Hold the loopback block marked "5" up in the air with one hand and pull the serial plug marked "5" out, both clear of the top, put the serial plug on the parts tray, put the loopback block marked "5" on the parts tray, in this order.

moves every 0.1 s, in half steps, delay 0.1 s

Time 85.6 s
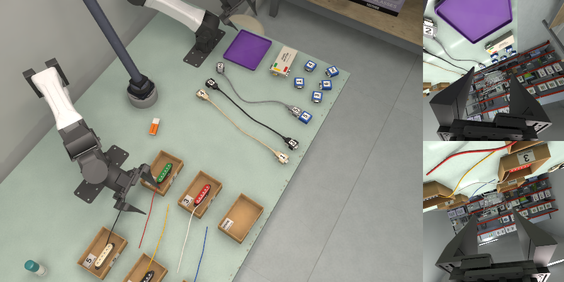C561 R447760344579554469545484588075 L516750497560574468579453539075

hold
L517498487497496503500
L545494467489492505496
L575492440482486509500
L595490422478480510497
L600496404476478511500
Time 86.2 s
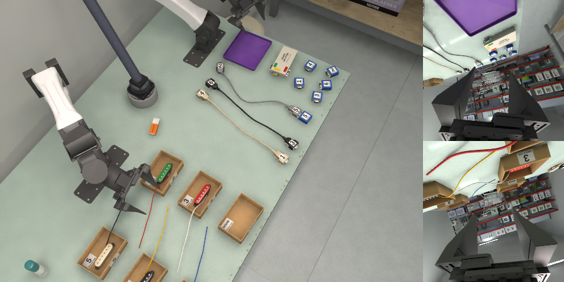C561 R447760344579554469545484588075 L525750489557574465579460546068

L597506394476476511500
L586518385477476513500
L575532382477478515496
L563544377477480513500
L555554375478482512500
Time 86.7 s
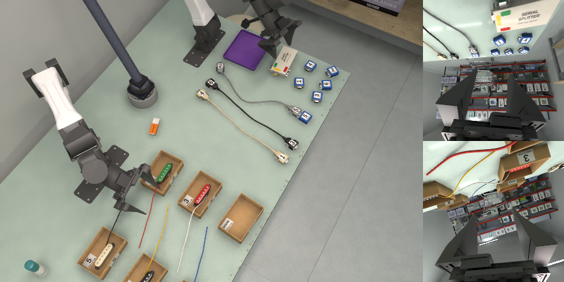C561 R447760344579554469545484588075 L545755465555574461573480565064

L544564376480484512500
L538570382480484512500
L529570396484486511500
L518564416488488508500
L511544443491492505500
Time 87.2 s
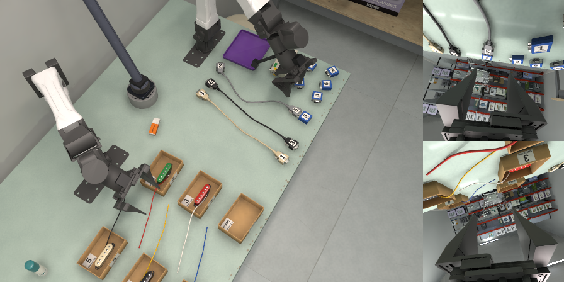C561 R447760344579554469545484588075 L553771439552574457566497575064

L505522467
hold
hold
L506500492499498498495
L509510489501500498500
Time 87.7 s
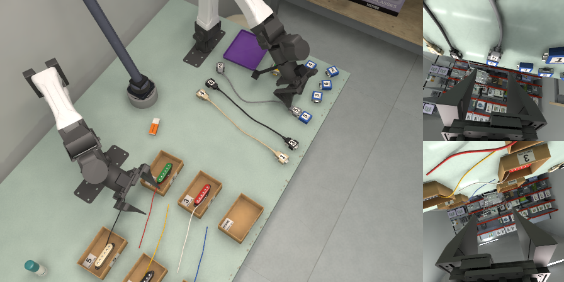C561 R447760344579554469545484588075 L554775435552574457564500577064

L513522486501500496496
L517532481502502493500
L517538481504502493496
L513546486507504494500
L508546492507504496500
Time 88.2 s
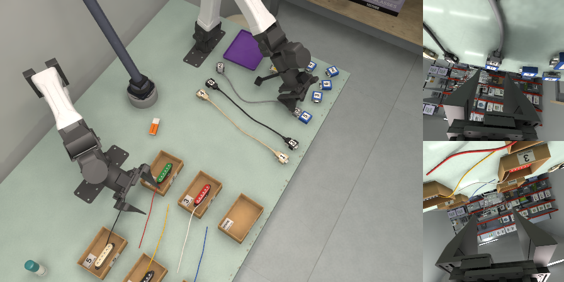C561 R447760344579554469545484588075 L557781432554573458564497576051

L503540497507502496500
L498534501506502498500
L497526503
hold
hold
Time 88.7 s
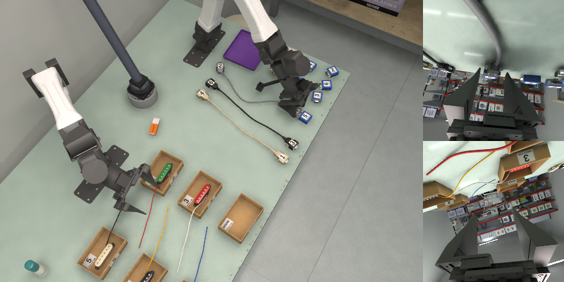C561 R447760344579554469545484588075 L558787431555573459565494576051

hold
L496512501504502499460
L496512501504502499460
L497512503502502499462
L497512505502500501500
R511488503505498496497 L492498502502504501500
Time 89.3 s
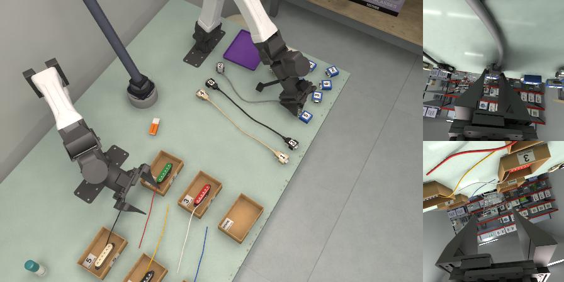C561 R447760344579554469545484588075 L558786431555572458565493575030

R534468511514494490500 L487472497502508501500
R565446519526490482497 L479448493501522502500
R595430528535484478500 L472426481494544500500
R612426536541482476497 L468414467485560498500
R619430546546480479500 L462414461482566497500
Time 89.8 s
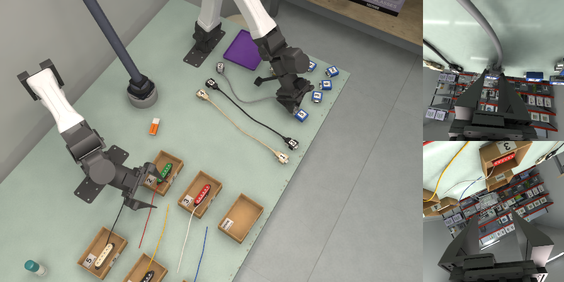C561 R457754347584551482539467586069 L554782431547575453575494566030

R620444560552476484497 L459420464482566497500
R617454571554474485500 L455428465485566498500
R614464581553474489497 L451432466485566500500
R611474587555474495500 L448434462485566500500
R605484595554472500500 L446434463485566500500
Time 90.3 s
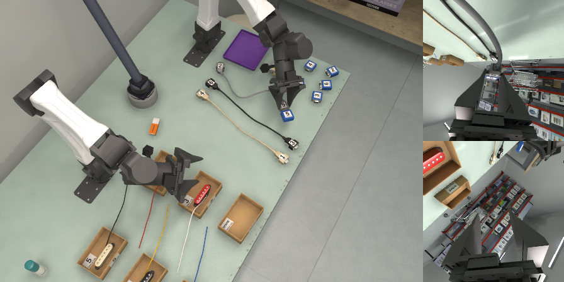C561 R483743361590541517519431569060 L542768422513568428598500518030

R600490605555470503500 L446438461485566500500
R589496612552468508500 L444446462486566502500
R577500614547468512500 L441454467488566501500
R560502606541472514497 L447460473490558503500
R546502591535476513497 L459462478490548503500
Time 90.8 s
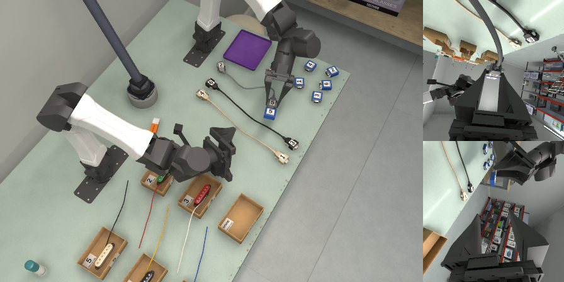C561 R505742385580532551512408538060 L530756415474561425594499467030

R530502564523484508500 L472470483492532502500
R518498534511490503500 L484480488494518502500
R508496514
hold
hold
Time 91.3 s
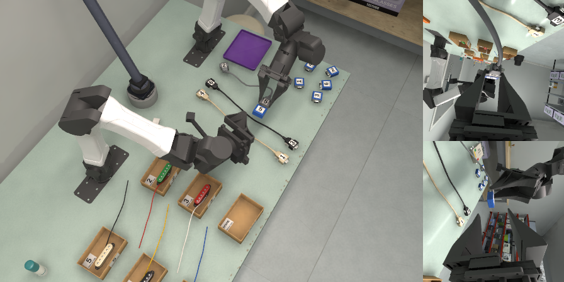C561 R510743397572527564515404524057 L525751413457558431585499447030

hold
hold
R512502513502498501496
R520508521505496503492
R531512529505498503500
R538514531505498503495
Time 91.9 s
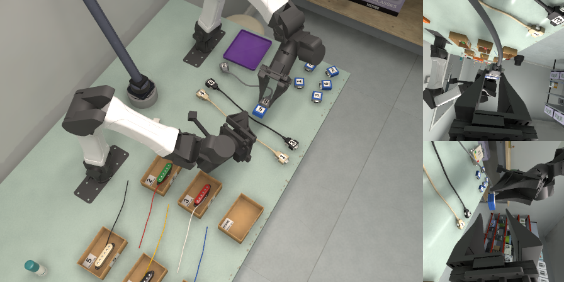C561 R512745400570528566517404522049 L525751413457558431585499447030

R543516536507498502500
R543518536507498502500
R538516533505500503500
R533512528503500503500
R529508521
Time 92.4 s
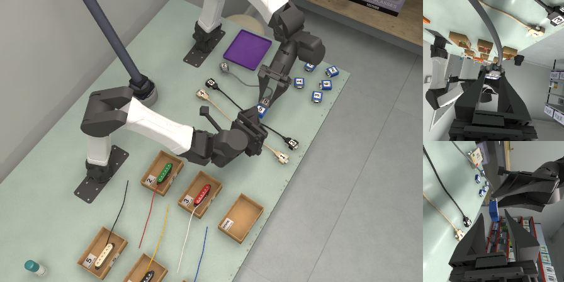C561 R520749407568527568520404518044 L525751413457558431585499447030

R525506516502500501497
R517504510502502499497
hold
R509500504
hold
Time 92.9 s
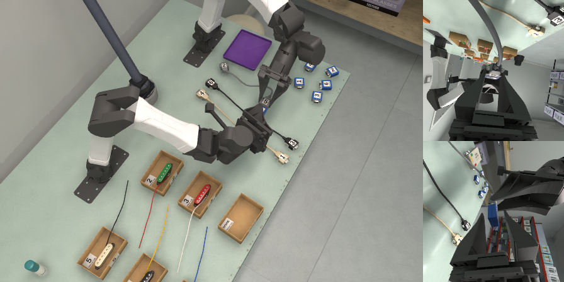C561 R523750409568527568520404517041 L525751413457558431585499447030

hold
hold
R507502502500500500460
hold
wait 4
R505500496499506498500 L502502501502496499500
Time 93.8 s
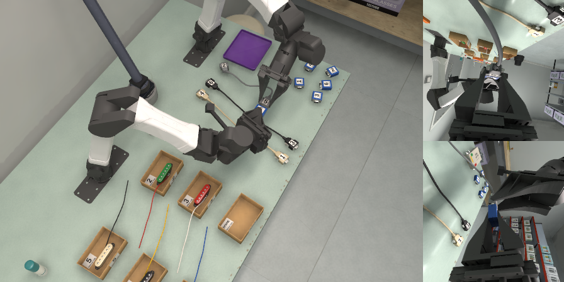C561 R523750409568527568520404517015 L525751413457558431585499447030

R506494484497514497500 L516518519512484499500
R505490474496522495500 L524530535522472498500
R506482469495528491500 L529540554530466496500
R507474465495520491500 L535538559531474493500
R509472464500500494500 L538536556528492490500
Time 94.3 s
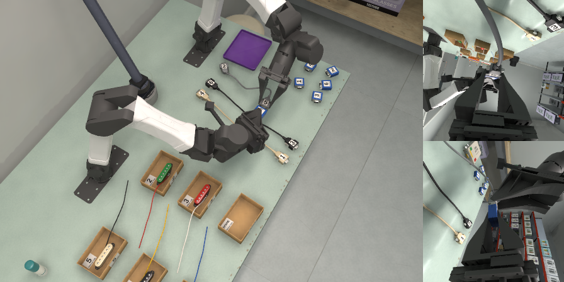C561 R523751408574527562521404517015 L526752414462560429589502454030

R509472464503484497500 L538534556530506488500
R510472462506474498500 L544536554530516488500
R510478460506480498500 L545542552528512488500
R508482462 L544546554
R507484465500510494500 L542546555531482491500
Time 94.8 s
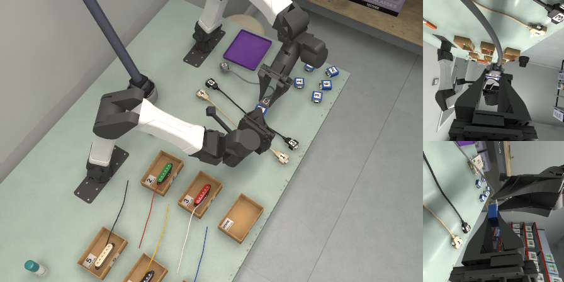C561 R523750408562527574521404518015 L525751414453561436580498440030

R510482462495528491500 L544546554531464493500
R510480460492540488500 L541546557532452495500
R506472463492542486500 L533540559532448497500
R506468476494532485500 L519518538518462497500
L511500518507482496500
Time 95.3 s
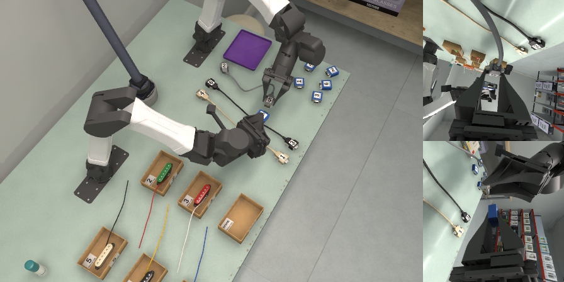C561 R524749403577527558521404518015 L530758420468569435592505461030

R499490498502496499500 L508494512503502495500
R494496502505478505500 L507492509501518496500
R497494505507472504500 L508492506501522496500
R503496497504482501500 L508496500499516498500
hold
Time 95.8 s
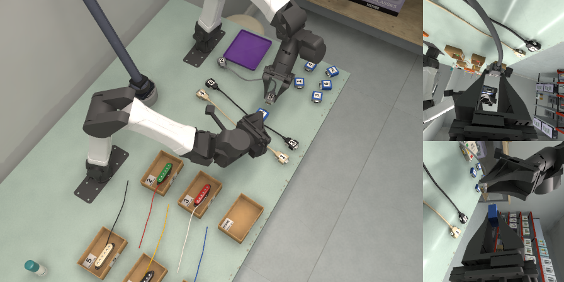C561 R524747404572526565519403517015 L531757422467572439589503455030

hold
R503500497
L505500496499496502500
L511500495499484502500
L519500493498468501500
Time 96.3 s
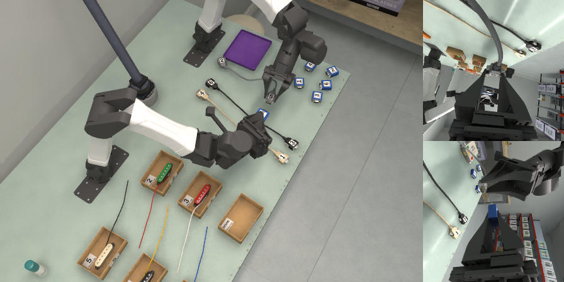C561 R524747403571526565519403517015 L531757422466572439589504455030

L526500497498454501500
L532496504498442499500
L542490509497434497500
R502500499 L548490516497430497500
R502502506500496500500 L552492523497426497500
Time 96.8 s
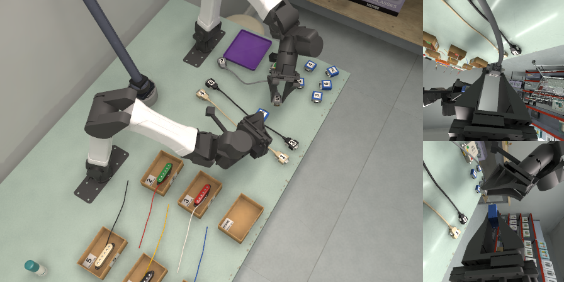C561 R524747403571526565519403517015 L537759422493572431600505495030

R500504515500492500500 L552496531498424499500
R500506521500490500500 L553498541498424499500
R497506528500486500500 L553498550497426497500
R495506535500484500500 L551500558497426497500
R494504537498484501500 L549500563495428495500
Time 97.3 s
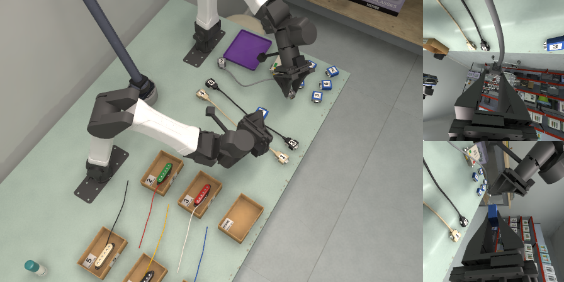C561 R523748407568526569519403518015 L549760430533572439586504552030

R495506541498484501500 L547500572496426495500
R495506543498482501500 L543502579497426497500
R496508545500482500500 L534502584497426497500
R494508545500480500500 L527506590496426495500
R492510546498480501500 L518506597496426495500
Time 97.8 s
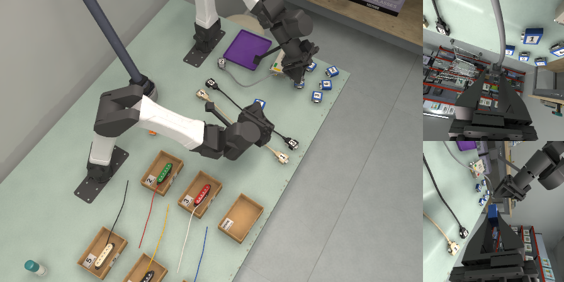C561 R522750415559527576517404521015 L558762448562572469542503590030

R492510548498480501500 L513508600496424495500
R492508548498480501500 L502510603497426497500
R492508548500480500500 L490516607499426496500
R492510546500480500500 L477520610499426498500
R491510544500482500500 L466520611501426498500
